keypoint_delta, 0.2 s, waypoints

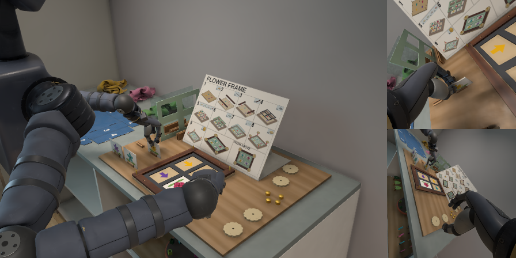R 8 541 691, 17 91 37, 0 -38 93, 48, tips 15 15 125, 23 78 126, 6 78 125, -10 40 66, -21 39 60. L -194 680 1263, -2 100 -2, -76 -3 -65, 0, tips 15 -39 124, 23 -52 126, 6 -53 125, -10 -40 64, -21 -39 58. Base. Camera 748, -2 44 90, 100 5 0

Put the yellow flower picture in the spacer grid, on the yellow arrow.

R500500500t500500500i500500500m500499500r500500500l500500500 L500500500t501491497i498507498m500505498r500500497l501500498 B500500500
